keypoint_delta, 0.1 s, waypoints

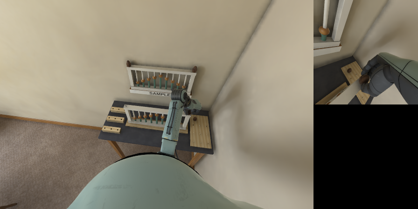R 228 746 507, -1 100 1, 96 0 28, 22, tips 14 35 148, 31 76 150, 7 75 149, -14 52 68. Base. Head -9 53. Camera 1803, 0 79 61, 100 0 0

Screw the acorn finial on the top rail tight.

R498499502519500517488499480t512517496i498491497m500495498r500500500 B500500500 E500500
